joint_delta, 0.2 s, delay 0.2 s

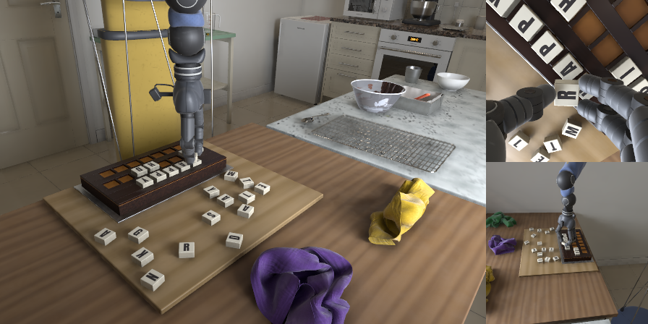R joints 82 42 -116 108 -62 -16 10, 647 -234 92, 2 0 -100, -81 59 -2, 24, tips 0 -24 177, 15 22 178, -15 23 178. Torso joints 884. Base. Camera 1334 -627 475, -69 56 -46, 61 79 4

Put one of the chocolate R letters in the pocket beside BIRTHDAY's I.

R518514441565533470125485t500504499i500496499m500496499 B500500500
